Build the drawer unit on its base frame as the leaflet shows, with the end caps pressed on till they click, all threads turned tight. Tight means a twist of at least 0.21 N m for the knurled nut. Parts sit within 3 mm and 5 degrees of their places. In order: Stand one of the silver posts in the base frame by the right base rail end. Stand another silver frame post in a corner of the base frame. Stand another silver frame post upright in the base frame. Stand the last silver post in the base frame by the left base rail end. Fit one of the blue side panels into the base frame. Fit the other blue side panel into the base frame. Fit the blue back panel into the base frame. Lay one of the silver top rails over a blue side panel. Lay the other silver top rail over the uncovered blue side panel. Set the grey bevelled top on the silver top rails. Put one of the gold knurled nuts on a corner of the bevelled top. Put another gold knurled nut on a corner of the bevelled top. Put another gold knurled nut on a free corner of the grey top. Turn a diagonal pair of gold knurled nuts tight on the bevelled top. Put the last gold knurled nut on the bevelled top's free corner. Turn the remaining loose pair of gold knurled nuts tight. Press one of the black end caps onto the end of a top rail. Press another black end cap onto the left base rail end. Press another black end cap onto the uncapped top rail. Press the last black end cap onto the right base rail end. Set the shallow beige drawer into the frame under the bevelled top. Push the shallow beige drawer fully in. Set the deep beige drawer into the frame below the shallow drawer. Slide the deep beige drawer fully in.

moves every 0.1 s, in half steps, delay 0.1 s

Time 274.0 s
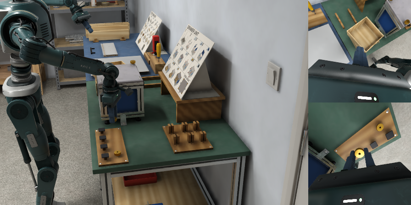C524 R456671600503600500487501401027e389590576 L405625796556577469451501413000e301582829

R488446530500412500500e487494494
R490446531499412502500e491494499
R489446533499412502500e494494498
R490446531499414502500e496492500
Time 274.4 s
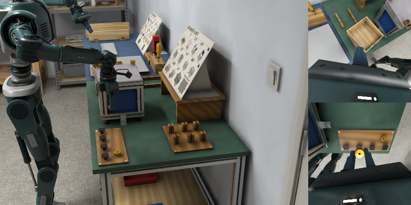C524 R453660606503600500548499412027e386588575 L405625796556577469451501413000e301582829

R490446531500412500500e497490501
R490448531500412500500
R487448532499412502500
R487448532499412502500
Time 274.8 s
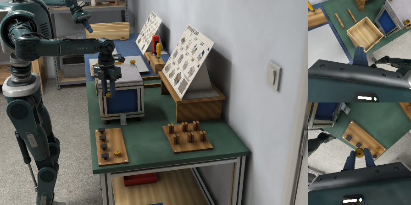C524 R451649613503600501591498458027e385586574 L405625796556577469451501413000e301582829

R489454536500412500500
R486462541500412500500
R485476547499412502500
R483486553499412502500
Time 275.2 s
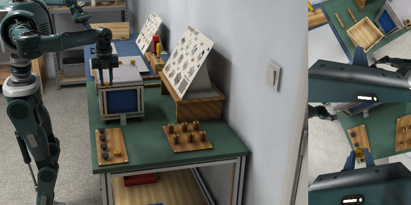C524 R448640621502600501598498520027e386585575 L405625796556577469451501413000e301582829

R481494557500412500500e520490510
R479498560502412501500e521488511
R479500560502412501500e527486517
R479500560500412500500
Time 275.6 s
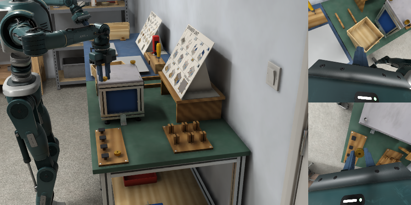C524 R444639633501600501567498574027e391583577 L405625796556577469451501413000e301581829

R479498560500412500500
R480500558500416500500
R480502554500422500500
R485504547500432500500
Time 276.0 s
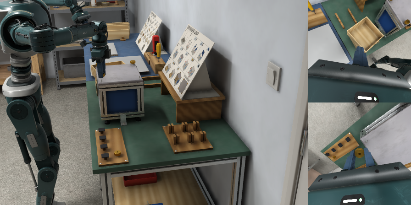C524 R440639645502600501512499599027e397581581 L405625796556577469451501413000e301582829

R490514531500454500500
R495526516500476500500e512498510
R497522505502490501500
hold
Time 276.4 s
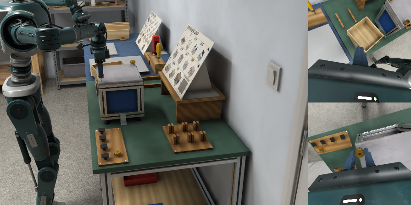C524 R438642651501600501482499598027e401581584 L405625796556577469451501413000e301582829

R500500500500500500500
hold
hold
R502504501
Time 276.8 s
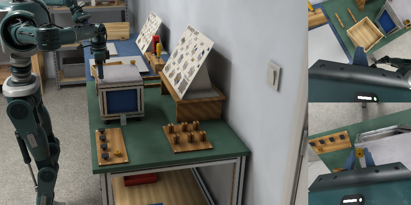C524 R438643651501600501481499598027e402581584 L405625796556577469451501413000e301582829

R502508501
R502510501
R500510500
R500510500
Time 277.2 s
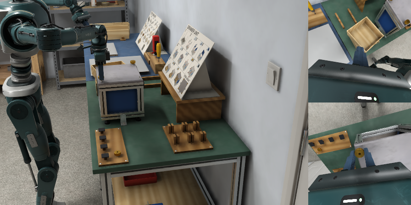C524 R438644651501600501481499598027e402581585 L405625796556577469451501413000e301582829

R500510500
R500508500
R500508500
hold
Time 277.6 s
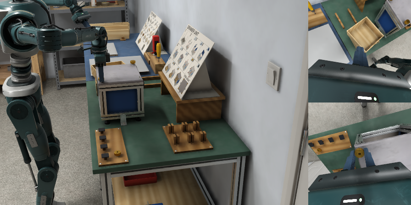C524 R438646651501600501482499598027e402582585 L405625796556577469451501413000e301582829

R500500500
hold
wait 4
R499500502500546500500
R500500500500594500500
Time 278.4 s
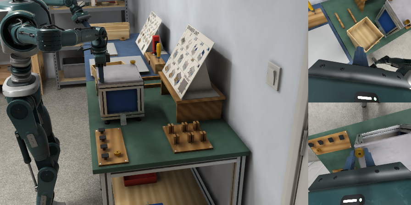C524 R438646651501600501484499599027e402582585 L405625796556577469451501413000e301582829

R500500500502616501500
R500500500500614500500e500496500
R499500502500588500500
R499500502500558500500
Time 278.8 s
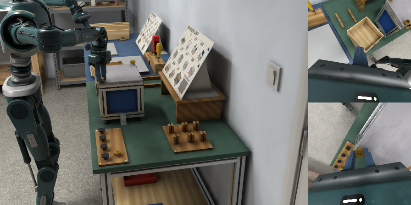C524 R438646651501600501559499581027e402582585 L405625796556577469451501413000e301582829

R499500502500542500500
R499500502500540500500
R499500502500540500500
R499500502500544500500
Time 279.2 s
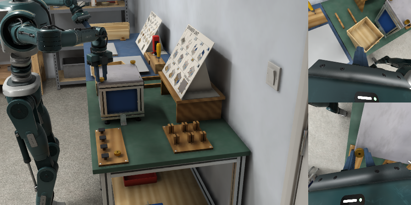C524 R438646651501600501581499558027e402582585 L405625796556577469451501413000e301581829

R499500502500570500500
R499500502500598500500e498494499
R499500502500614500500
R499500502500618500500
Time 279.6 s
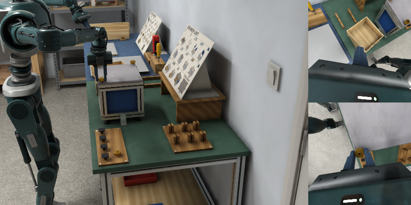C524 R438646651501600501600499506027e402582585 L405625796556577469451501413000e301582829

R499500502502620501500
R499500502502614501500e498500499
R499500502500588500500
R499500502500558500500
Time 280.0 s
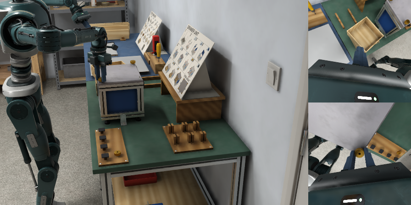C524 R437647651501600502573501431027e402582584 L405625796556577469451501413000e301582829

R499500502500542500500
R499500502500540500500
R499500502500538500500
R499500502500544500500
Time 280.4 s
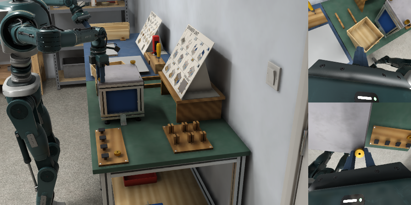C524 R437647651501600502548501412027e402582584 L405625796556577469451501413000e301582829

R501500503500570500500e502496501
R501500503500600500500
R501502503500614500500
R501502503500618500500e500496500
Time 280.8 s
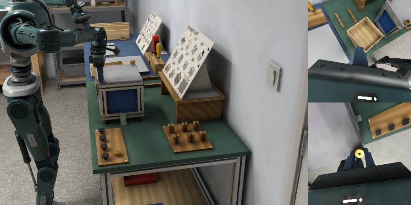C524 R437647651501600502493502400027e402582584 L405625796556577469451501413000e301581829

R501502503500618500500
R501502503502614501500
R502502501502588501500
R500502500500558500500
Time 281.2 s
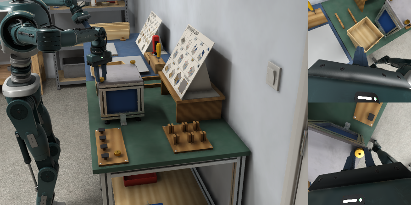C524 R438647651501600502423502436027e402582584 L405625796556577469451501413000e301582829

R500502500500544500500
R500502500500540500500e500496500
R500502500500540500500
R500502500500544500500
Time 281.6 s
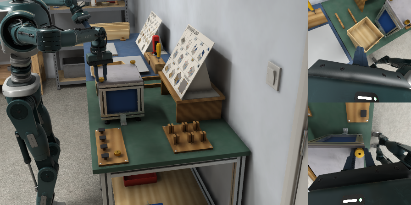C524 R438647651502600502407502464027e402582584 L405625796556577469451501413000e301582829

R500502500500570500500
R502502501500590500500e502498501
R500502500500568500500
hold
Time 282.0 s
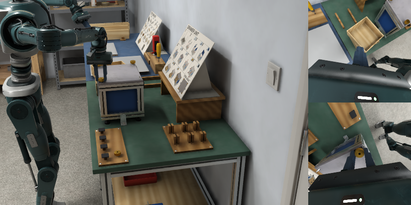C524 R438647651502600502401501514027e402582585 L405625796556577469451501413000e301582829

hold
hold
R500502500499450502510 L510502488496490507540
R500500500499400502500 L524506473490478512540
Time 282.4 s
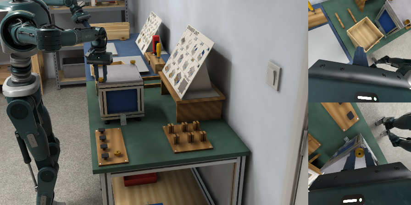C524 R438647651502600502401501517027e402582585 L405625796556577470452500412000e301582829

R500500500500376500500e498496499 L542510453484464521540
R501500498500376500500 L553514439480454528536
R501500498500378500500 L561516425477444533500
R500500500500378500500 L567516419474436538500
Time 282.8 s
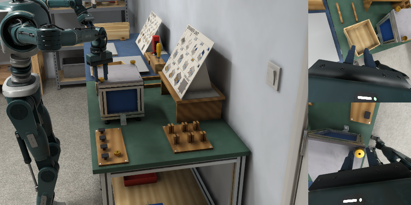C524 R438647651501600501424502436037e402582585 L414627785551582475479484404031e316586834

R500500500500378500500e500498500 L572516415474430538500e683544490
R500500500500376500500 L573516411475428536500
R501500498500376500500 L574516409479426534500
R501500498500376500500 L572518408481424533500
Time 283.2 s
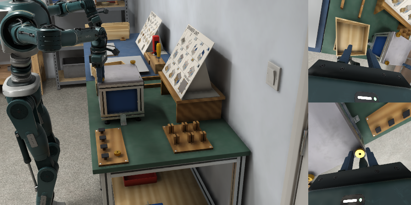C524 R438647651501600502501502400037e402582585 L429631768539590482533468411044e353596833

R500500500500376500500e500498500 L572516408484424533500
R500500500500374500500 L572516408485422531500
R500500500500374500500 L572516408487422528500
R498502499500374500500e498496499 L574516409490420527500
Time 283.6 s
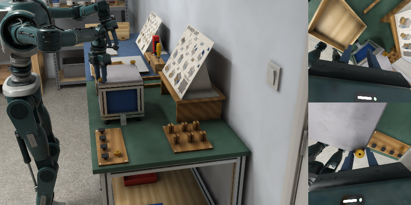C524 R438647651501600502578500438037e402582584 L444634749526596489580473447044e384599816

R500500500500376500500 L573516411494420525500
R500498500500376500500 L573516411498420522500e575486373
R500500500500380500500 L568514415499424521500
R500500500500386500500 L563512422500430519500
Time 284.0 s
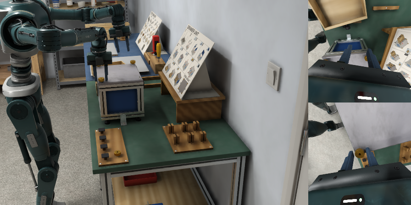C524 R438647651501600502598499521037e402582585 L459638730512599498599488501044e403598790

R500500500500386500500 L554522433502440515500
R500500500500380500500e500494500 L544536445501450513500
R500500500500376500500 L530544464500468507500
R502500501500376500500 L515544484499486502500
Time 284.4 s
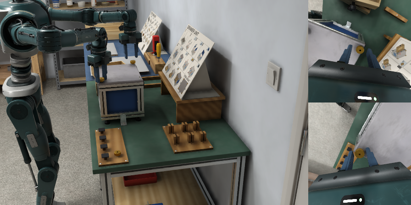C524 R438647651501600501550498587037e402582585 L469643717500600502592500540044e410596764

R499500502500374500500 L507534497
R500500500500374500500e500500500 L502516501
R500500500500376500500
R500500500500376500500
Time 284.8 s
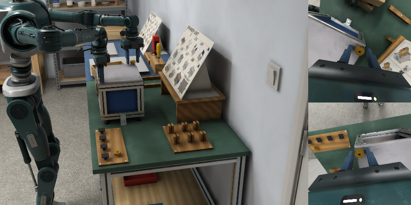C524 R438647651501600501463499593037e402583585 L470649716500600501590500543044e410598760

R500500500500406500500
R500500500502454501500
R500500500502488501500
hold
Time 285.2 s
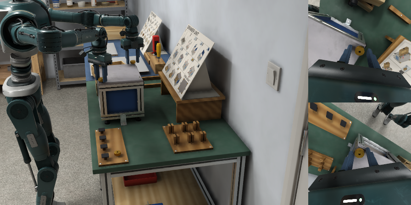C524 R438647651501600501421500561037e402583585 L470649716500600501590500543044e410598760

R500500500500500500487 L500500500500500500479
R500500500498510499500 L500500500500508500500
R500500500498524499500e500490500 L502500501500522500500
R500500500501554498500 L502500501500552500500
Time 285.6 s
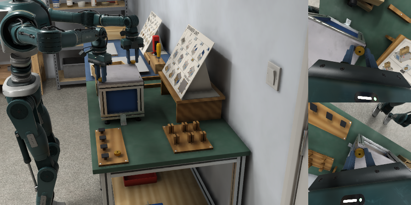C524 R438647651501600501424500565028e402583585 L470649716500600501592500539029e410598760

R500500500501590498500 L500500500500588500500
R500500500500614500496 L500500500500612500500e500492504
R500500500500622500500 L500500500500618500500
R500500500500624500500 L500500500500618500500
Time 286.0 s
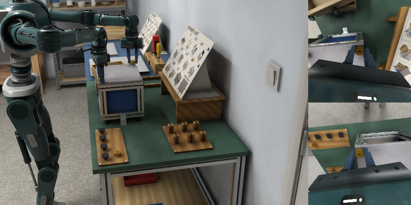C524 R438647651501600501479499598027e402582585 L470649716500600501597500476027e410598760

R500500500500622500500e500496500 L500500500500618500500
R500500500500622500500 L499500502500620500500
R500500500500622500500 L499500502500620500500e501490506
R500500500500624500500 L499500502500618500500
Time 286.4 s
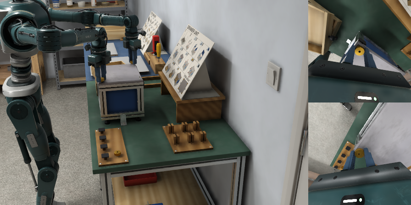C524 R438647651501600501561498579027e402582585 L470649716501600501547501412027e410597761

R500500500500624500500 L499500502500618500500
R500500500500622500500e500498500 L499500502500618500500
R500500500501622498500 L499500502500618500500
R500500500501624498500 L499500502502620501500
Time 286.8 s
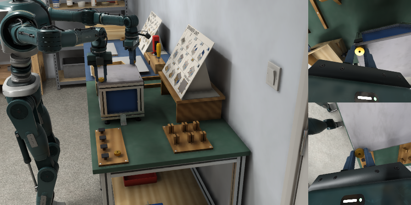C524 R438647651501600501600499504027e402583585 L470649716501600500465501406027e410596761

R500500500500622500500e498498499 L501500503502620501500e499494497
R500500500500624500500 L501500503502620501500
R500500500500622500500 L501500503500618500500
R500500500500622500500e500498500 L501500503500618500500e502490501
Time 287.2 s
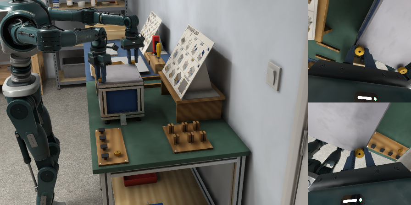C524 R438647651501600501566500425027e402582585 L470649716500600501406500465027e410595761

R500500500500622500500 L501500503500618500500
R500500500500624500500 L501500503501618498500
R500500500500624500500e500498500 L501500503501618498500
R500500500501624498500 L501500503500620500500
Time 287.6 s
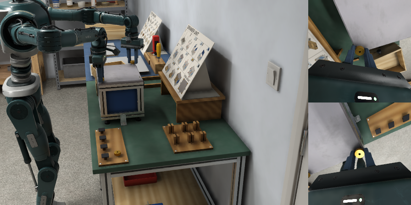C524 R438647651501600501485501401027e402582585 L470649716500600500411500547027e410594761

R500500500501622498500 L502500501500620500500
R500500500500622500500e500498500 L502500501501618498500e500494500
R500500500500622500500 L502500501501618498500
R500500500500624500500 L502500501500618500500
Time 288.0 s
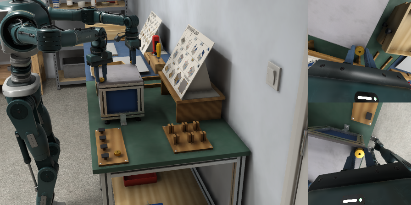C524 R438647651501600501415502448027e402582585 L470649716500600501476499597027e410594761

R500500500500622500500e500496500 L502498501500618500500
R500500500500592500500 L502498501500590500500
R500500500500546500500 L502498501500544500500
hold
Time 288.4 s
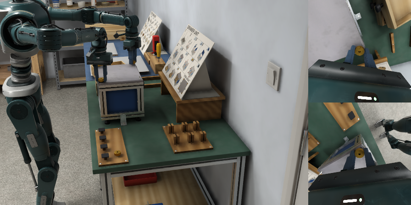C524 R438647651501600501402501518027e402582585 L470649716499600501545499589027e410593761

hold
R500500500500492500510 L502498501499492497510
R500500500500450500500 L502498501499454497500e501494506
R500500500500404500500 L500500500500410500500
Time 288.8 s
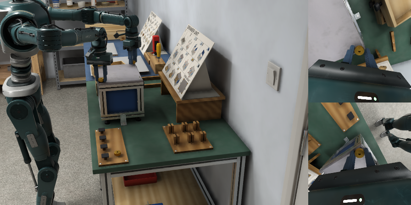C524 R438647651501600501401501515033e402582585 L470649716501600501542499591036e410593761

R500500500500380500500 L498500499499388502500
R500500500500376500500 L498502499499384502500
R500500500500376500500e498498499 L500500500500384500500
R500500500500374500500 L500500500500384500500e499500502
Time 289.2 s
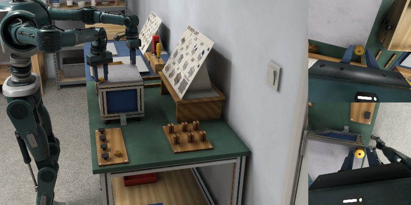C524 R438647651502600501423502436037e402582585 L470649717500600501466499594037e410594761

R500500500500374500500 L498500499500384500500
R500500500500374500500 L500500500500382500500
R500500500500374500500 L500502500500382500500
R500500500500374500500 L500500500500384500500e499500502
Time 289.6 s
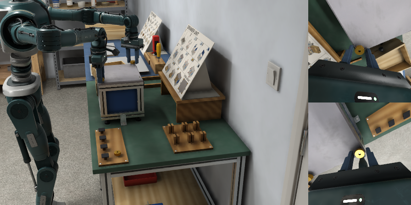C524 R438647651502600502502502400037e402582584 L470649716500600501407500538037e410594761

R500500500500374500500 L500500500500384500500
R500500500500376500500 L500498500500384500500
R501500498498376499500e502496504 L498500499499384502500
R501500498498376499500 L500500500500384500500e500500500
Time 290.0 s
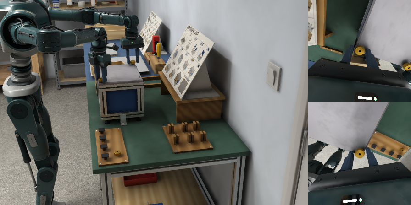C524 R438647651501600502579500439037e402583584 L470649716501600501410501457037e410595761

R500498500500374500500 L500500500500382500500
R498500499500374500500 L500500500500382500500
R500500500500374500500e500496500 L500500500500384500500
R500500500498374499500 L500500500500384500500
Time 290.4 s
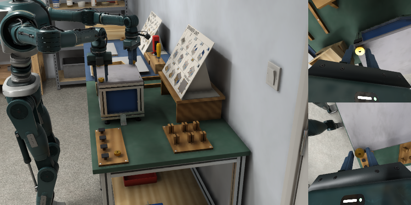C524 R438647651501600502597498524037e402583584 L470649716500600501472501404037e410596761

R502500501498374499500 L500500500500382500500e501498498
R500500500500374500500 L500500500498382499500
R500500500500376500500e500500500 L500500500498384499500
R500500500500376500500 L500500500500384500500
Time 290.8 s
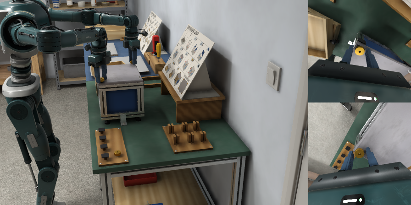C524 R438647651501600502542498591037e402583585 L470649716501600501552501415037e410596761

R500500500500374500500 L500500500500382500500
R500500500500374500500e500498500 L498500499500382500500
R500500500500374500500 L500500500500384500500
R499500502500382500500 L500500500500384500500
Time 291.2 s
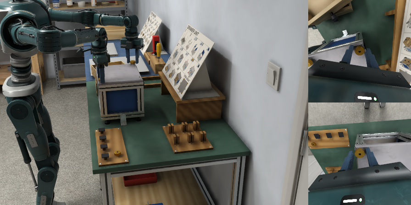C524 R438647651501600501456499590037e402583584 L470649716500600501598500481037e410597761

R500500500500424500500 L500500500500384500500
R501500498500470500500 L500500500500390500500e500500500
L500500500500428500500
R500500500
